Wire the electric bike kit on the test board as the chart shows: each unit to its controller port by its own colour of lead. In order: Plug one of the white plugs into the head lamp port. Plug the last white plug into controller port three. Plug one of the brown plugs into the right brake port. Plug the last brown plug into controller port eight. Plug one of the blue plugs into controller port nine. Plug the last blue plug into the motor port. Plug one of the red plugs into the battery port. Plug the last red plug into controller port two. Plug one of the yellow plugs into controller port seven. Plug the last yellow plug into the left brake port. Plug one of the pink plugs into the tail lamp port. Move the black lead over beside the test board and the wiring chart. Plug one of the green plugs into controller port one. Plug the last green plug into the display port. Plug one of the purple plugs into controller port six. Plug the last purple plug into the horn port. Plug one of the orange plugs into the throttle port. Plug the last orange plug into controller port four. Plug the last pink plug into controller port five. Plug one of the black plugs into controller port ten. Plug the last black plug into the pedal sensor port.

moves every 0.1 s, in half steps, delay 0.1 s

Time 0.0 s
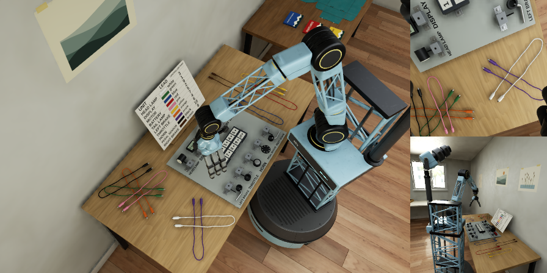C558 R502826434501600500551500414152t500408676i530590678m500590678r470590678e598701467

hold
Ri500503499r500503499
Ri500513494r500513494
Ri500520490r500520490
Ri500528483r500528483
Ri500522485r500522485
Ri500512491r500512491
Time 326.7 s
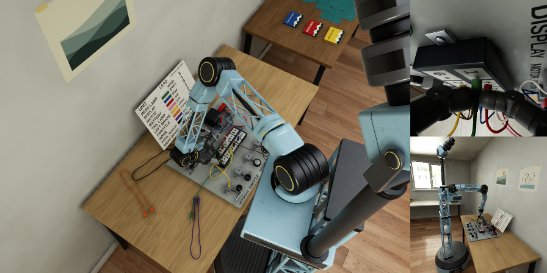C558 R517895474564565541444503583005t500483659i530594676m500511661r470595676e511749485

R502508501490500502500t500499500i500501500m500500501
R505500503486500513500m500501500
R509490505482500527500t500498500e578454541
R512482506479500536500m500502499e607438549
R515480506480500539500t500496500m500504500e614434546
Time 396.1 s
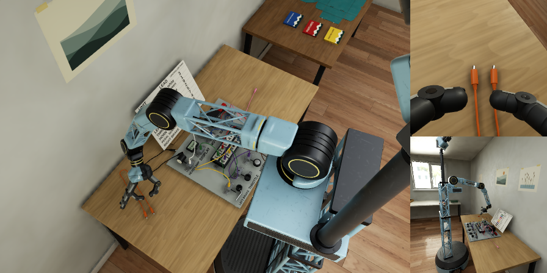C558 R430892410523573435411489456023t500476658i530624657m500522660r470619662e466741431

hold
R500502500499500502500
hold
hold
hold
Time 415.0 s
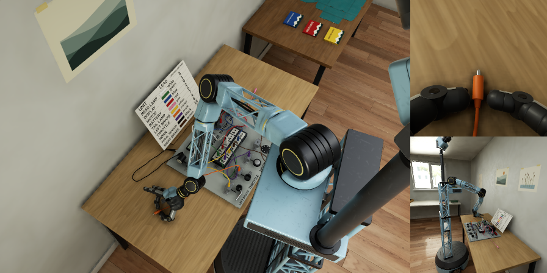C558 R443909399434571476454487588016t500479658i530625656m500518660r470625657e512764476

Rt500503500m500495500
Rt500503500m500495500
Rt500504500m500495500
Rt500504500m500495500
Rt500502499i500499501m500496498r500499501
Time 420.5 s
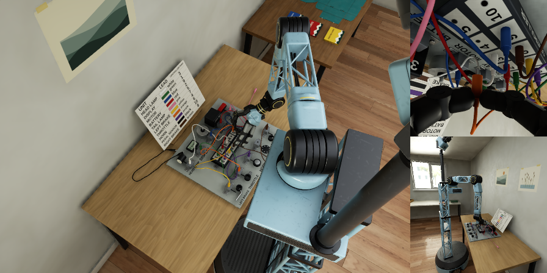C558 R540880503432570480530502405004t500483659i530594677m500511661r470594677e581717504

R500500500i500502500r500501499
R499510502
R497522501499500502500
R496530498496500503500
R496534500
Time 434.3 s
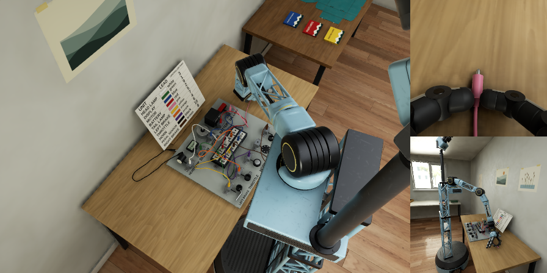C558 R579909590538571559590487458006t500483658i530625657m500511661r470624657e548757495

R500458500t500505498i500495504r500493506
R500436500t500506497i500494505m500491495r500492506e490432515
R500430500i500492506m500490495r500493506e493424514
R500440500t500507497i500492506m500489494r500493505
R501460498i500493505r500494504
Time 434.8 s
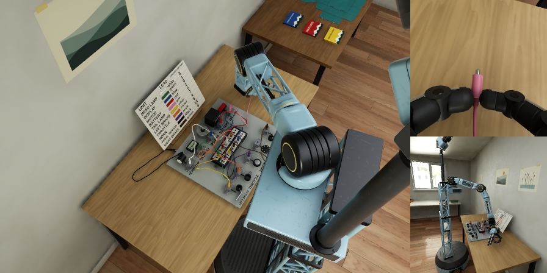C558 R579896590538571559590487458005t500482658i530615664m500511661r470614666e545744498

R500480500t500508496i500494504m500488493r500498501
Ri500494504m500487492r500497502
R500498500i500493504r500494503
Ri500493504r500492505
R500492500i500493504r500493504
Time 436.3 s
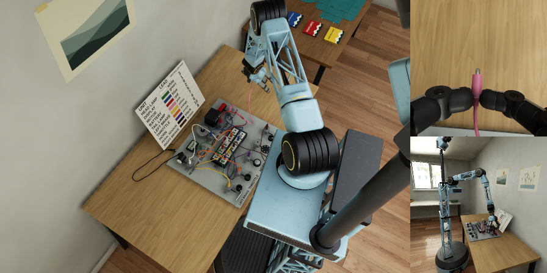C558 R572860574516590540583509445005t500483659i530596676m500511661r470597676e555695500

R469436409470512554500t500515491m500477485
R464458405462512550500t500515490i500501499m500476484e533444484
R460484400458510546500e497480492
R456508394451510542500t500516490i500498500m500475483r500499500e489512503
R457522392448512543500
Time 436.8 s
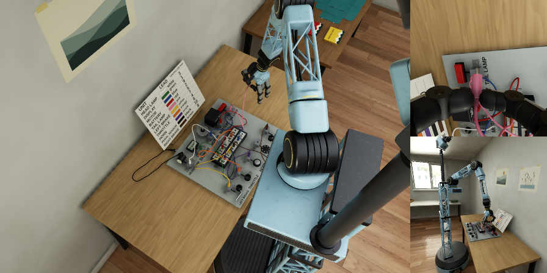C558 R561849548478597512567524430005t500483659i530598675m500511661r470598675e571675495

R462538392446512542500t500517489i500498501m500474482r500498501
R462552399449512541500
R463568411452512536500
R468578422456512531500
R477586436464512526500e538630522
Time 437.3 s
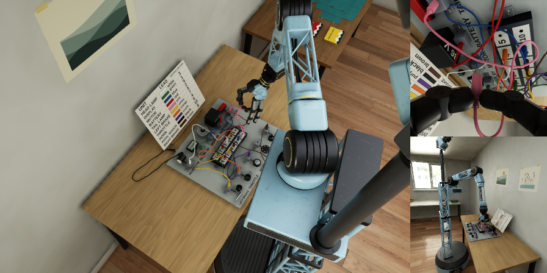C558 R549861522446581477551510415005t500483659i530596675m500511661r470595676e576692501

R483586450472510519500e536622514
R491572470485506512500
R495554488
R498528499t500516489i500498501m500476483r500499501
R500510500t500513492i500496502m500480487r500497501
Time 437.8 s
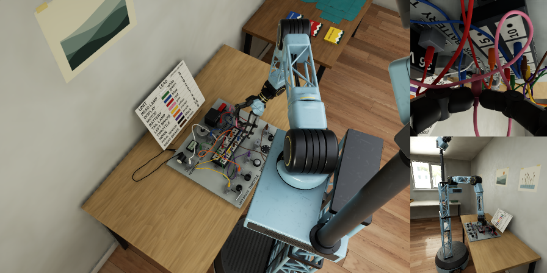C558 R545879513435569468545501411005t500483659i530596676m500511661r470595676e583719504

Rt500511494m500484490r500496501
Rt500509495i500498501m500486492r500498501
R500502500i500501500r500501500
R498512499
R498522499
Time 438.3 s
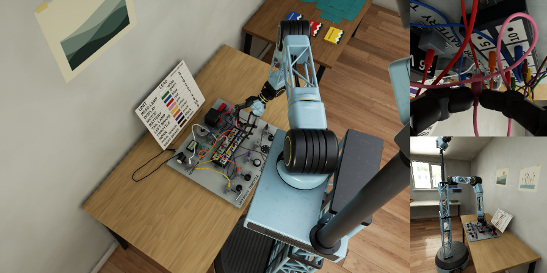C558 R545880513435569468545502411005t500483659i530593677m500511661r470593677e583720504

R498530499
R498532499
R498532499498500499500
R498530499
R498518499
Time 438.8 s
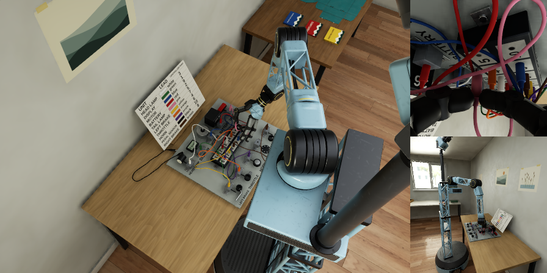C558 R545888513435569467545500411005t500483659i530594677m500511661r470593677e582728504

hold
hold
hold
R500500500
R502502501498500504500
R503506499495500509500
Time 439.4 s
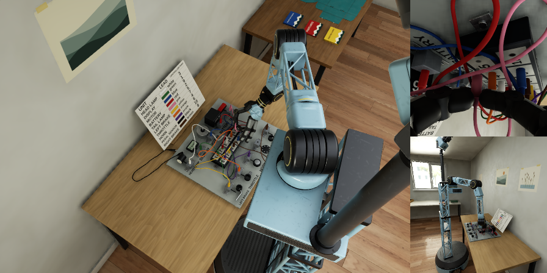C558 R545890513435569468545501411005t500483659i530594677m500511661r470593677e582731504

R503510499494500511500
R504510502497500510500
R503512499498500508500
R501512498
R498514499
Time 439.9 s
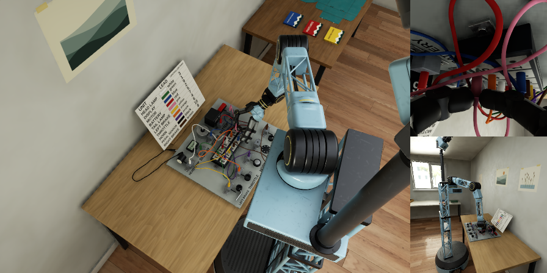C558 R546892513430563465545501411005t500483659i530594677m500511661r470593677e585738503

R500514500t500510494i500501499m500485491r500501499
R500518500t500512493m500482489
R500522500t500513492m500480487e506522497
R501522498t500515491m500477485
Rt500516490m500475483
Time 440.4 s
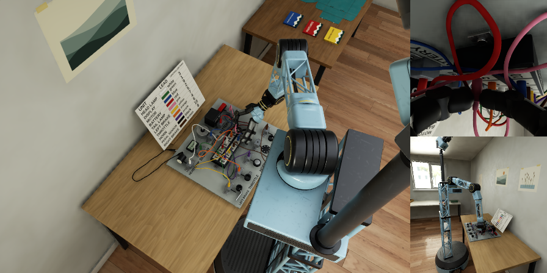C558 R545895513430562465545501411005t500483659i530595676m500511661r470594676e586742502

Rt500518489m500473482
hold
hold
hold
R498494499
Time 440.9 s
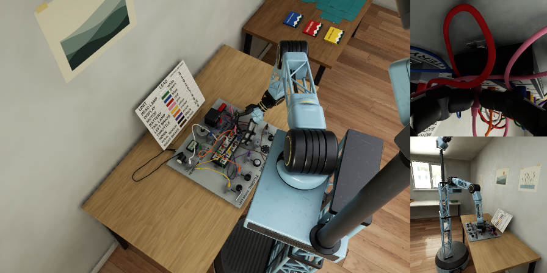C558 R546896513430562465545501411004t500483659i530595676m500510661r470594676e586743502

R498486499498500499500
R496478498497500496500t500518489i500499501m500475483
R496476495494500495500t500519488m500474482
R493476496492500494500t500516490i500498501m500479486r500498501
R493480496492500494500t500512492i500496501m500484490r500496502
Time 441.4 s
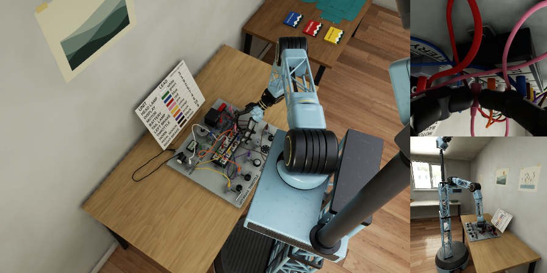C558 R545893513431563464545498411004t500482660i530594677m500510661r470594676e584739503

R496488498t500511493i500498501m500485492r500498501
Ri500501500
Ri500502499r500502499
hold
hold
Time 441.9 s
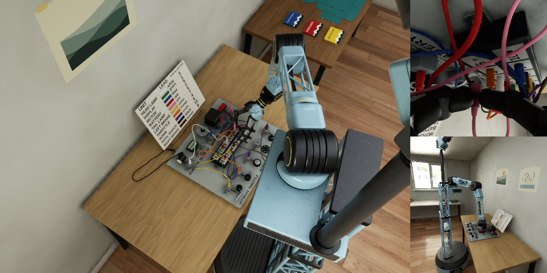C558 R544890512433564462545494411004t500483660i530593677m500510662r470592677e581736504

R502506501504502505500
R506514501508506511500
R511518501510508512500
R509516500510508512500t500512493i500501500m500484490r500501500
R504510500507506508500t500511494m500485491
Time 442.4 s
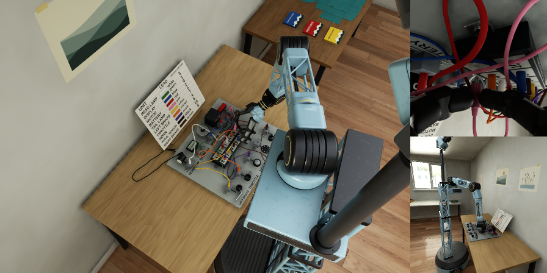C558 R545892513428561467542500409004t500483660i530593677m500510662r470594676e587739503

R502504501
Rt500511493
hold
hold
R501504498
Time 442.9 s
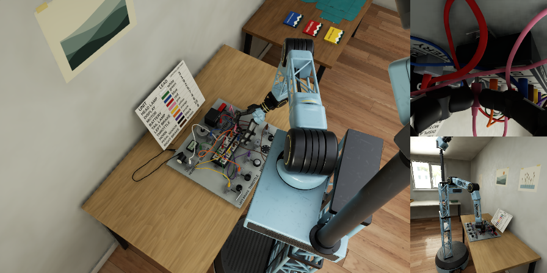C558 R546894513425560471540505408004t500483660i530594677m500510662r470595676e591741502

R501510498
R500512500
R500510500
R501510498e508510497
R501512498t500512492m500483489
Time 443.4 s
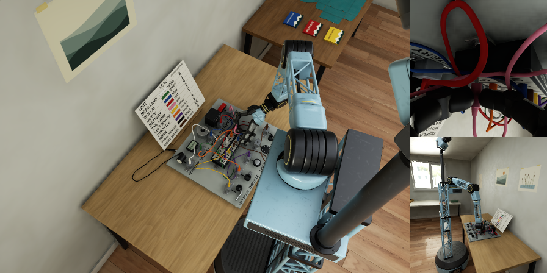C558 R546896513425560471540505408004t500483660i530594677m500510662r470595676e591743502

Rt500514491m500480487
Rt500516490m500478485
Rt500517489m500476483
Rt500518488m500474481
Rt500519487i500501500m500473480
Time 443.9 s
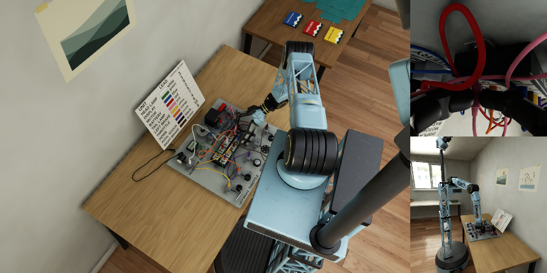C558 R546896513425559471539505408004t500483660i530594677m500510662r470595676e592744502

R498506499502500496500t500514490i500508496m500481486r500508496
R496502498503500490500t500503496i500517491m500497494r500519490
R492494498506500476500t500496499i500527482m500508498r500522486
R488486496511500461500t500494499m500511499r500520486
R484476496516502452500m500511501r500511491
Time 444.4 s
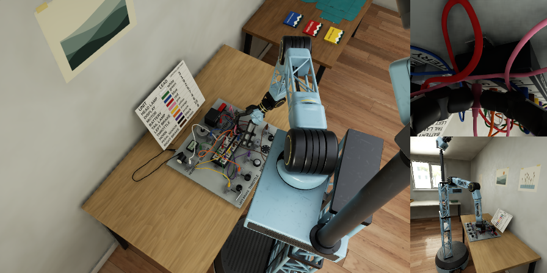C558 R545896513433569473540503408008t500482658i530616664m500513659r470614666e588738503

R485476494514502451500t500495499i500506495m500509501r500510492
R491484495509500466500t500498499
R496492498t500500499
Rt500501500
Rm500500501
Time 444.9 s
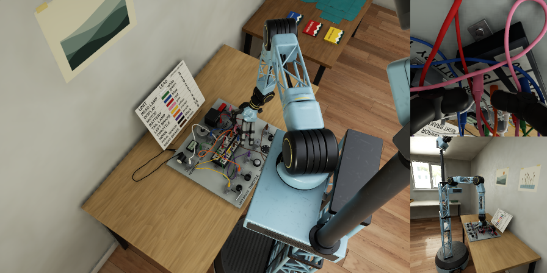C558 R544892512454587480539500408023t500477657i530625657m500524660r470623659e570719504

Rm500499500
Rm500498500
Rm500498500
Rt500501500
R502500501t500504500m500496500
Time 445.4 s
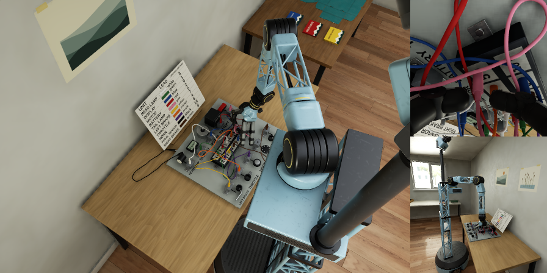C558 R544892512454587480540500408021t500478658i530625657m500522660r470623659e570718504

R504498502m500495500
Rt500504500m500495500
Rt500503500m500495500
Rt500503500m500495500
Rt500503500m500495500
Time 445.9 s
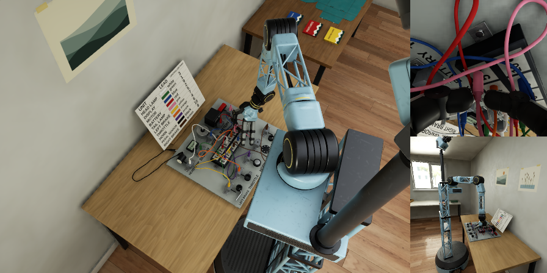C558 R544892513454587480540500408010t500482658i530625657m500515660r470623659e570718504

Rt500504500m500495500
Rt500504500m500495500
Rt500503498i500499501m500494497r500501499
R500502500t500509494i500496503m500484490r500498501
R500506500t500515490i500492506m500476483r500495504
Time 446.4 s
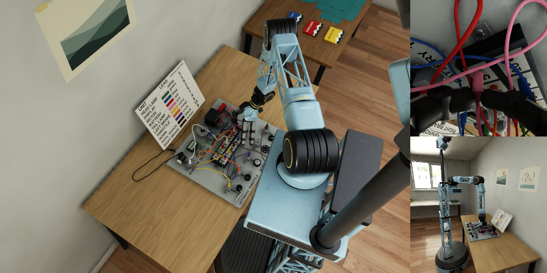C558 R544892513454587480540500408005t500484659i530625657m500512661r470622659e570718504

R500508500t500517489i500493506m500474481r500492506
R500512500i500492506m500473482r500494505
R500518500i500492506r500496503
R500520500i500492506r500498501
R500520500i500492505
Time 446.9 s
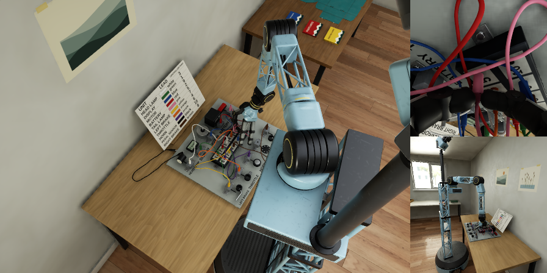C558 R544894513454587480540500408005t500484659i530612667m500512661r470610669e570719504

R500514500i500492505r500498501
Ri500493504r500495503
Ri500493504r500494503
hold
Ri500495502r500496502
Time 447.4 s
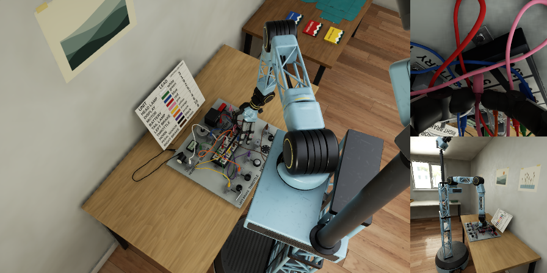C558 R544894513454587480540500408005t500484659i530602673m500512661r470603672e570720504

Rr500495503
Ri500497501r500494503
R502516501i500497501r500496502
hold
R504518500500500500500i500498501r500498501e510516503
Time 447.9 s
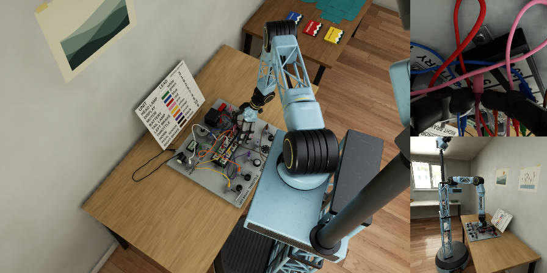C558 R544894513454587480540500408005t500484658i530596676m500512661r470598675e570720504

R506520501e510518503
Re504518500
hold
hold
R504514502t500516490m500474483
R504508502t500510493i500509496m500482489r500508496
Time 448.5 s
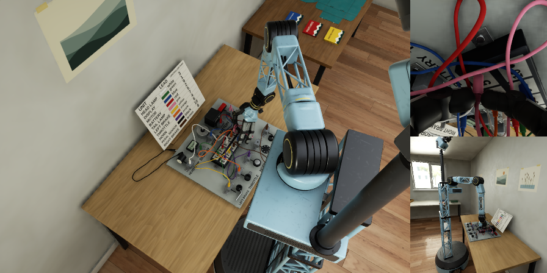C558 R544894513454587480540500408005t500484658i530595676m500512660r470597676e571721504

Rt500500497i500520489m500497496r500516490
Rt500494499i500522486m500507499r500524484
R504506502t500494500i500520486m500509500r500520486
Rt500493501i500513489m500510502r500513490
Rt500497501m500507502r500506495
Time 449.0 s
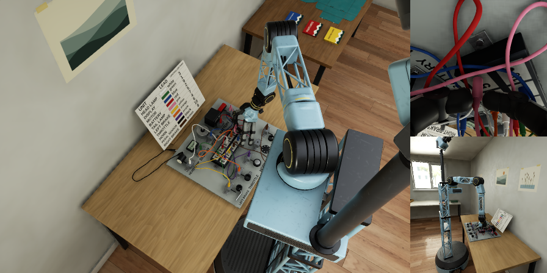C558 R545895513454587480540500408013t500480657i530617663m500516659r470619662e571721504

Ri500502498m500505501
Ri500503497
Ri500503497m500501500
Rt500501500i500504496m500501500
R503494499t500503499i500503497m500496498r500499501
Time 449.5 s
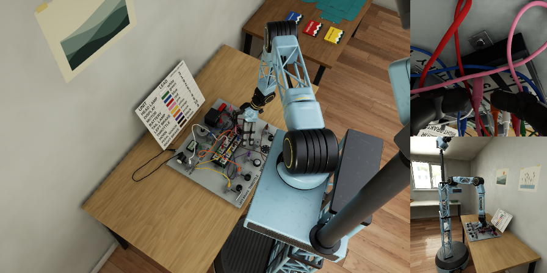C558 R545895513454587480540500408023t500477658i530620661m500523660r470625657e571721504

R508480502t500505498i500501499m500492497r500495504
R512458504500498500500t500507497i500497503m500489495r500491507
R512430504502496501500i500494505m500493497r500492506e513432498
R502408496504492505500t500497502i500505496m500504503r500505496e519412494
R482394484508484511500
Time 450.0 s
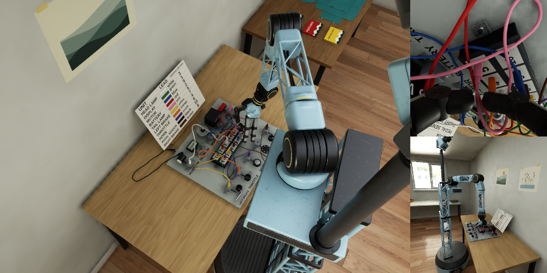C558 R547883514454587481541501409007t500484655i530615665m500514656r470617663e572713504

R457392471510476515500i500509492
R441398462513472514500m500502501
R427418453511468513500t500498500
R412454443508462511500e464462488
R397484435507460508500
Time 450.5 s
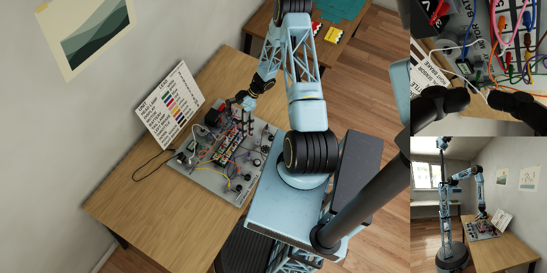C558 R533858504450584478561517422018t500478658i530625657m500520660r470625657e574687500

R389498431506460505500
R391500432506460505500
R394500431506460505500
R394500431505460507500
R392500430505460507500e414508480
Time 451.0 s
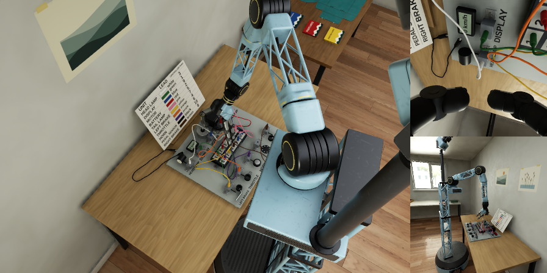C558 R504857486456583466584525452019t500478658i530625657m500520660r470625657e554686497

R392500430505460507500e409510475
R392500430505460507500e406506469
R392500430505460507500
R391504432505462507500
R393508433507464504500
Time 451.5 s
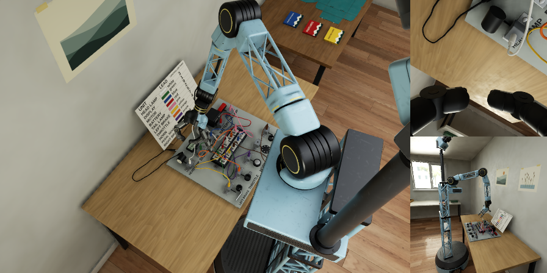C558 R475858468465582455594533487019t500478658i530625657m500520660r470625657e529688490

R394514431509464500500
R393520428511464501500
R393522428512466502500
R396522432512466502500e400522416
R396520432514466503500e405522410
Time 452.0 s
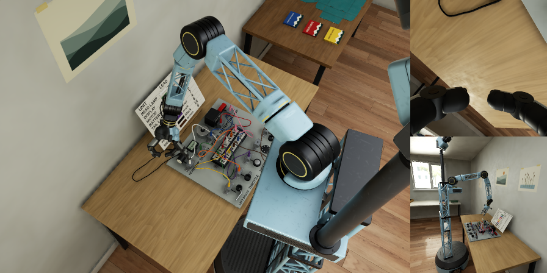C558 R447863450480586453592533522019t500478658i530625657m500520660r470625657e498693471

R395522429514466503500e410526405
R395524429513466505500
R397532433511466506500
R408552438508468506500
R416570445506472505500
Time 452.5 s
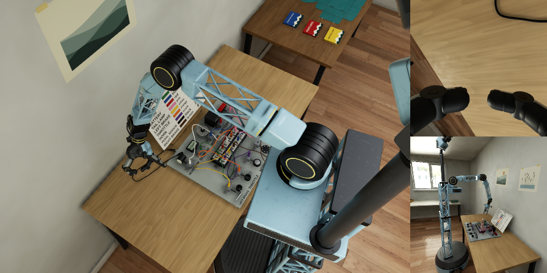C558 R419870433492590457578533553019t500478658i530625657m500520660r470625657e474702446

R425584449503474506500e448604410
R436586458503478506500
R458578472502486505500e481596450
R481564488
R496548500501500503500
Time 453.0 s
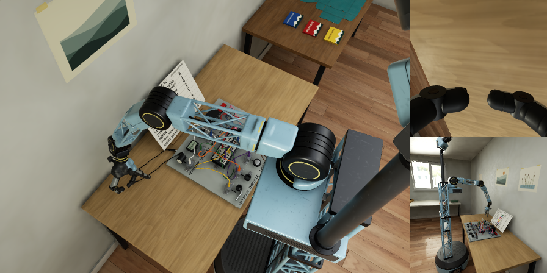C558 R403891422498591458565533569019t500478658i530625657m500520660r470625657e462729426

R499534502e500534491
R499526502e498524486
R500518500e498514486
R502508501e498508495
Re502496501
